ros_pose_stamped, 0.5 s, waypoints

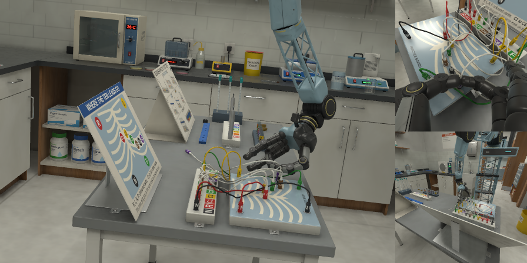R 441 -212 861, 58 53 -62, 68 -73 0, 0, tips 0 -12 158, 30 96 176, 0 7 159, -30 103 173. Camera 908 1137 1298, -15 -96 -24, -99 13 9
pose: {position: {x: 0.4409, y: -0.2117, z: 0.8614}, orientation: {x: -0.838, y: -0.329, z: -0.406, w: 0.157}}
gripper: {position: 0.0000}
thumb: {thumb_x: 0.0000, thumb_y: -0.0123, thumb_z: 0.1575}
index: {index_x: 0.0303, index_y: 0.0961, index_z: 0.1759}
middle: {middle_x: 0.0000, middle_y: 0.0075, middle_z: 0.1592}
ring: {ring_x: -0.0303, ring_y: 0.1032, ring_z: 0.1733}

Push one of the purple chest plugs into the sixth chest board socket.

pose: {position: {x: 0.4379, y: -0.2141, z: 0.8645}, orientation: {x: -0.839, y: -0.329, z: -0.404, w: 0.156}}
gripper: {position: 0.0154}
thumb: {thumb_x: 0.0000, thumb_y: -0.0216, thumb_z: 0.1584}
index: {index_x: 0.0303, index_y: 0.1213, index_z: 0.1596}
middle: {middle_x: 0.0000, middle_y: 0.0193, middle_z: 0.1599}
ring: {ring_x: -0.0303, ring_y: 0.1224, ring_z: 0.1589}
